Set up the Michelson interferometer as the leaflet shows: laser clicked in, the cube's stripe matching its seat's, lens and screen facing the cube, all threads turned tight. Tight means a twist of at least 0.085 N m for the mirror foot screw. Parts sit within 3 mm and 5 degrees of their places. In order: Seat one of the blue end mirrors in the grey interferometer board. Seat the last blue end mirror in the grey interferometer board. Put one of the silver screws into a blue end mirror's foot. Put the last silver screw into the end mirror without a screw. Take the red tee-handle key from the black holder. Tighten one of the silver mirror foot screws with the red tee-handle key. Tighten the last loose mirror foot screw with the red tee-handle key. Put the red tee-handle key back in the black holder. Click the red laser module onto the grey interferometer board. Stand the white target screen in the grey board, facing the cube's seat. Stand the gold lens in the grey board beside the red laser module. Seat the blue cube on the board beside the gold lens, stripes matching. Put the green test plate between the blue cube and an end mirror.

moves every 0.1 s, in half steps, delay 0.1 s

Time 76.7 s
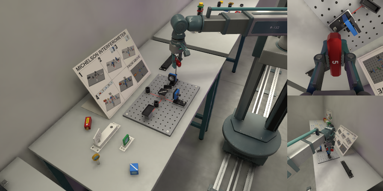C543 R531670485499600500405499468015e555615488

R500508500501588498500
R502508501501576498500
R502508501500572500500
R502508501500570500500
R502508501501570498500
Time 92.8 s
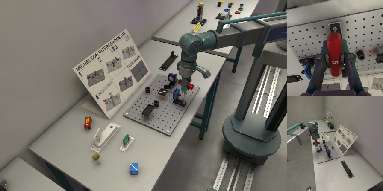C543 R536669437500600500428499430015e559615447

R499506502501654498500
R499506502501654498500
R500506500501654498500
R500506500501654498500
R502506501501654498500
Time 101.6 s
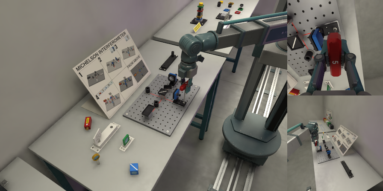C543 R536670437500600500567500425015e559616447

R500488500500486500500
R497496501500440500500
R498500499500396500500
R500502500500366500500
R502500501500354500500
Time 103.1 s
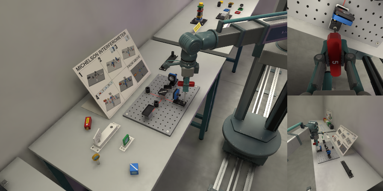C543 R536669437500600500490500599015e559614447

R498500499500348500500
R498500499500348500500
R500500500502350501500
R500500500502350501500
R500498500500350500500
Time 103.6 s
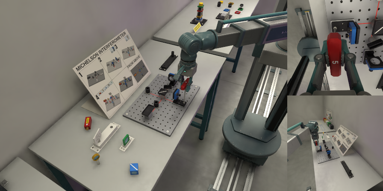C543 R536669437500600500411500545015e558614447

R500498500500350500500
R500500500500348500500
R501500498500348500500
R501500498500348500500
R501500498500350500500
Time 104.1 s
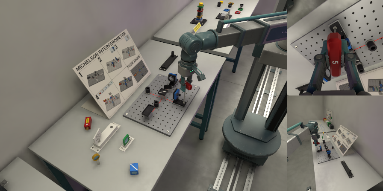C543 R536669437500600500420500440015e559614447

R500500500500350500500
R500500500500358500500
R500500500500398500500
R500500500500446500500
hold
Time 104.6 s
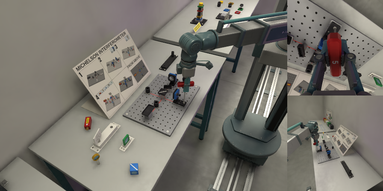C543 R536669437500600500515500401015e559614447

hold
hold
R502500501
R502502501
R502508501
R500512500500508500500
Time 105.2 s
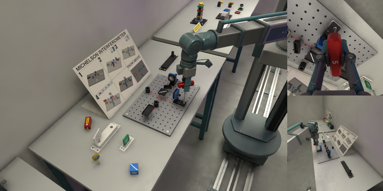C543 R536669437500600500519500402015e559614447

R500510500500548500500
R500506500500596500500
R500506500500634500500
R500506500498648499500
R500506500498652499500
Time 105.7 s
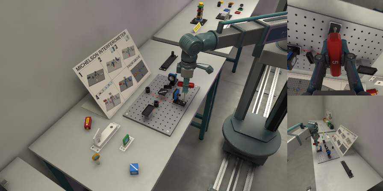C543 R536670437499600500455500411015e559615447

R500506500500654500500
R500506500501654498500
R500506500501654498500
R499506502498654499500
R499506502500654500500
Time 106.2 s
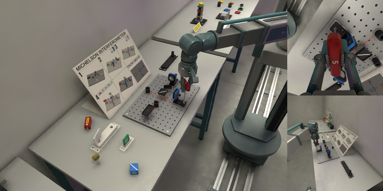C543 R536670437500600500400500491015e559615447

R500506500500654500500
R500506500501654498500
R502506501501654498500
R502506501499654497500
R502506501498654499500
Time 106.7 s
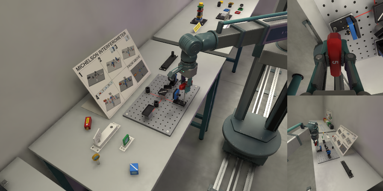C543 R536670437500600500448500586015e559615447

R502506501500654500500
R502506501501654498500
R502506501499652497500
R502506501499652497500
R502506501498654499500
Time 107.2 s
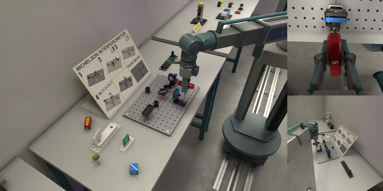C543 R536670437500600499563501577015e559615448

R501506498501654498500
R501506498501654498500
R501506498501654498500
R501506498500654500500
R501506498500654500500
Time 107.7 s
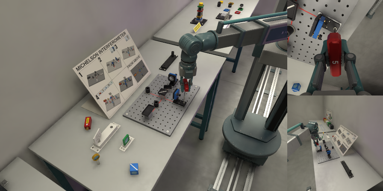C543 R536670437500600500599500487015e559615447

R500506500498646499500
R500500500498604499500
R500492500
R501490498500514500500
R501490498500486500500
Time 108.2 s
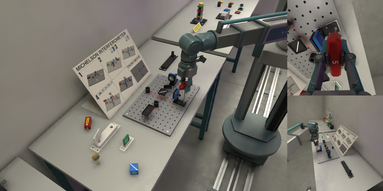C543 R536669437500600500561500421015e559615447

R500496500500442500500
R499500502500398500500
R499502502500366500500
R500500500500354500500
R500500500500350500500
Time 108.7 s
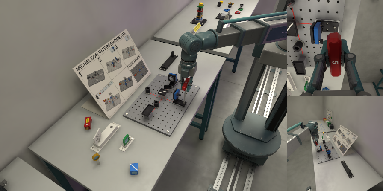C543 R536669437500600500598500479015e559614447

R500500500500350500500
R500500500500350500500
R500500500500350500500
R500500500500348500500
R500500500500348500500
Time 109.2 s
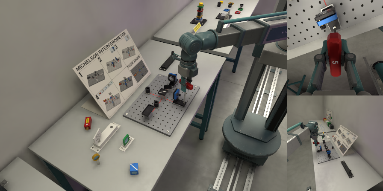C543 R536669437500600500563500578015e559614447

R499500502500348500500
R499500502500350500500
R500500500500350500500
R500500500500350500500
R500500500500348500500
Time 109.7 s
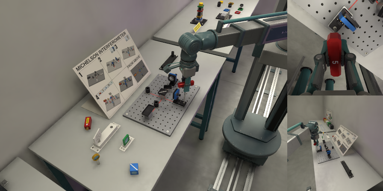C543 R536669437500600500458500591015e559614447

R500500500500348500500
R500500500500350500500
R501500498500350500500
R501500498500350500500
R500500500500348500500
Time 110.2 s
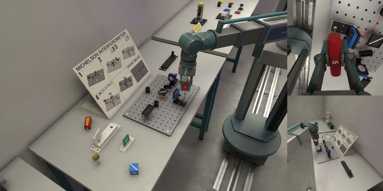C543 R536669437500600500401500514015e559614447

R500498500500348500500
R500498500500350500500
R500500500500350500500
R500500500500350500500
R500500500500348500500
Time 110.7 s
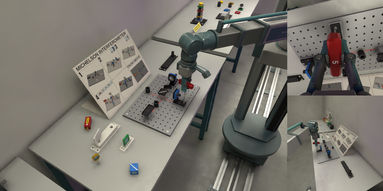C543 R536669437500600500444500417015e559614447

R500500500500356500500
R500500500500398500500
R500500500500446500500
hold
hold
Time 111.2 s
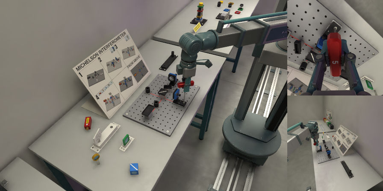C543 R536669437500600500519500402015e559614447

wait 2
R500502500
R501504498
R501508498
R500512500500506500500
R500510500500538500500
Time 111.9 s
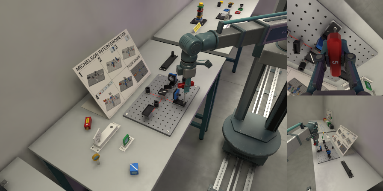C543 R536670437500600500518501402015e559615447

R500506500498576499500
R500504500500606500500
R500502500500616500500
R500502500500618500500
R500502500500620500500
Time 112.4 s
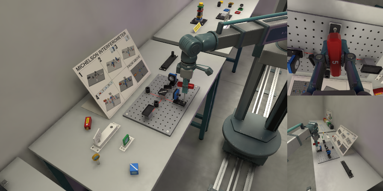C543 R536671437500600500459500409015e559616447

R500502500500620500500
R500502500500618500500
R499502502500602500500
R499502502500586500500
R499502502500574500500
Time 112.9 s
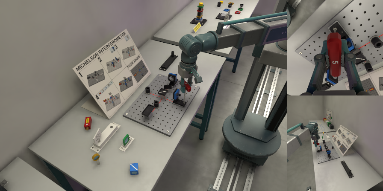C543 R536671437500600500403500474015e559616447

R500502500500570500500
R500502500500568500500
R500502500500568500500
R500502500501568498500
R499502502501568498500
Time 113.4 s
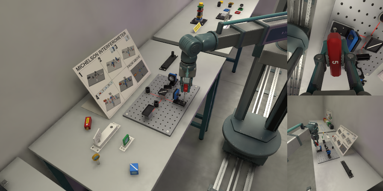C543 R536671437500600500403500525015e559616447

R499502502500568500500
R501502503500568500500
R502502501500568500500
R500502500501566498500
R500502500501566498500
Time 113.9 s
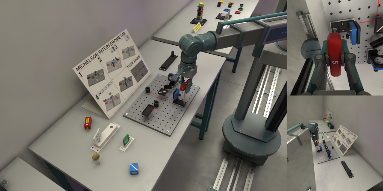C543 R536671437500600500427500569015e559616447

R502502501501568498500
R502502501500568500500
R502502501500566500500
R500500500500494500500
hold
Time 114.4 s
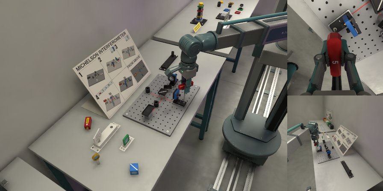C543 R536671437500600500460500592015e559616447

hold
hold
hold
R500500500500510500500
R502502501498522499500
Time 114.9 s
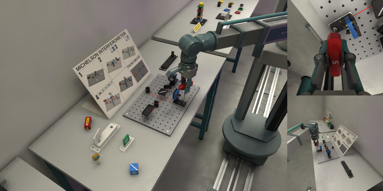C543 R536671437500600500450500586015e559616447

R502502501499534497500
R500502500499536497500
R500502500501526498500
hold
hold
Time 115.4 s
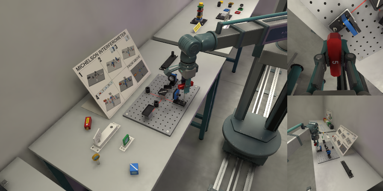C543 R536671437500600500467500594015e558616447

hold
R502502501498496499500
R502496501498490499500
R502472501500488500500
R500442500
R500418500
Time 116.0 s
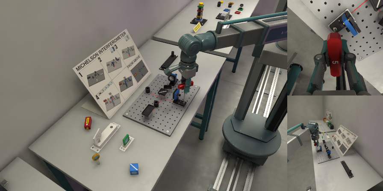C543 R536670437500600499464501593015e559615448

R499408504
R499404512499498502500
R499404526498496503500
R498410549496490509500
R496424574495486514500
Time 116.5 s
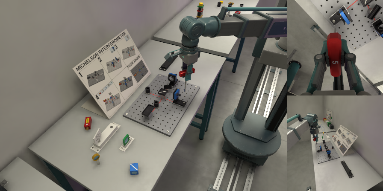C543 R536651439499600499461500592015e559599449

R495450603497482519500
R495476622498480525500
R493502635499478526500
R493518643504476527500
R494526645506476523500
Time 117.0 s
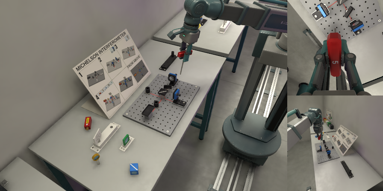C543 R535641460486599495450497586015e566591470

R494528645509478518500
R494528645511478512500
R494528645514480507500
R495528646514478500500
R496528645513478495500
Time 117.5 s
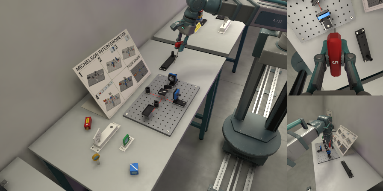C543 R534646492474597497437485576015e572598495

R496528645513478487500
R496528645512478482500
R496528645510478478500
R498528646505478475500
R497530643502478472500
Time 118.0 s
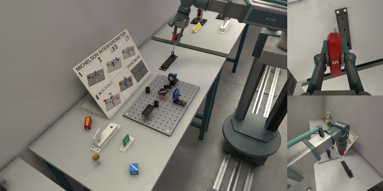C543 R533653526484599502423486562015e565603524

R498532636501478474500
R497542604499482480500
R500550568499488487500
R500540532
hold
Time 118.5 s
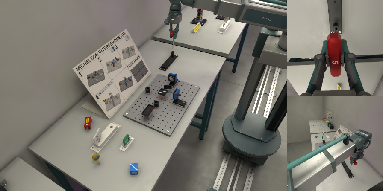C543 R533662549499600500414499551015e557609542

hold
hold
hold
R500504500
R500508500
R500512500
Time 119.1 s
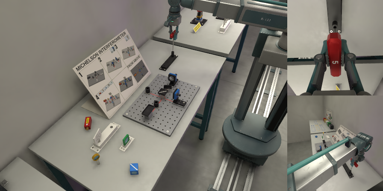C543 R533664550500600500414500551015e556610543

R500514500
R500514500
R500514500
R500514500
R500510500
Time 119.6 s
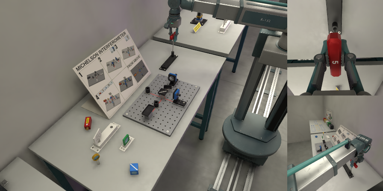C543 R533667550500600500414500551015e557612543

hold
hold
R500500500
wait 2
R500522500
R500542500
R500554500
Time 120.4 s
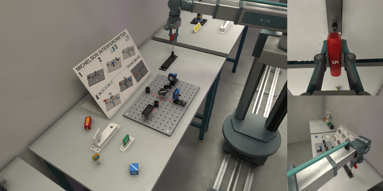C543 R533671550500600500414500551015e557616543

R500552500
R500534500
hold
hold
hold
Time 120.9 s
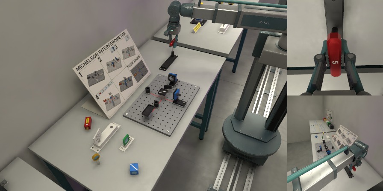C543 R533677550500600500414500551015e557622543

R500502500500500500516
hold
hold
hold
hold
hold
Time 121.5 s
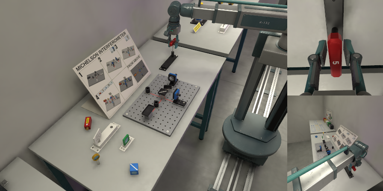C543 R533678550500600500414500551032e557622543

hold
hold
hold
hold
hold
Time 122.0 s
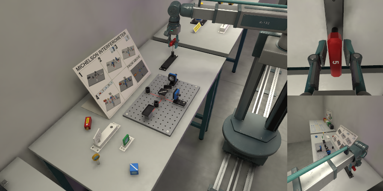C543 R533678550500600500414500551032e557622543

R500478500
R500456500
R500438500
R500434500500504500500
R496436499501518503500
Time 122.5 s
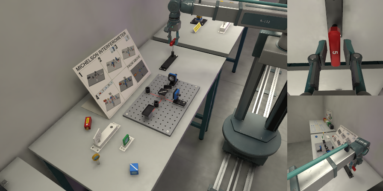C543 R533670550500600500414499551032e557617543

R487444494500536510504
R463462465501564520500
R438480431498586528506
R418492406493600532500
R411496396486606532500
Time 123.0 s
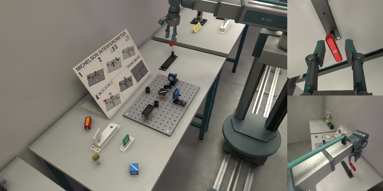C543 R524661541486599503447490584038e556608534

R409496395478608529500
R410496394472608527504
R410496394467606524500
R411496392465606520500
R410496394461606515500
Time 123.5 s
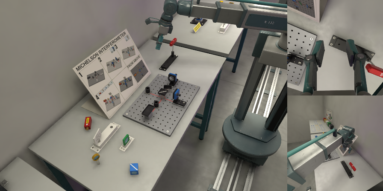C543 R504660518470595503524505597042e546609515

R411496392458606513503
R412496395456604509500
R415496394455604506500
R417496398456600504500
R422498404458596501500
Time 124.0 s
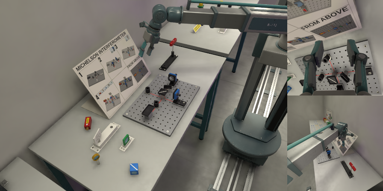C543 R486659496465593499582532548045e531609497

R432498418464582500500
R444498433469568499500
R466498458481542499500
R483500479490522500500
hold
